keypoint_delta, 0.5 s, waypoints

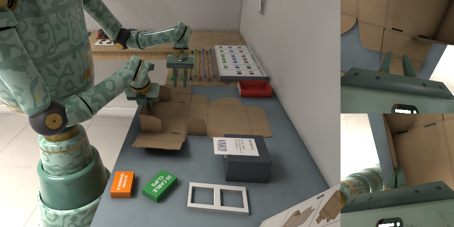R -94 479 881, 8 88 47, 99 -2 -13, 3. L 34 461 1044, -2 99 -10, -99 -1 13, 30. Base. Camera 518, -1 50 87, 100 2 0

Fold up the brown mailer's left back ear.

R499496488506489516497490517 L581526549521488445462488453 B500500500
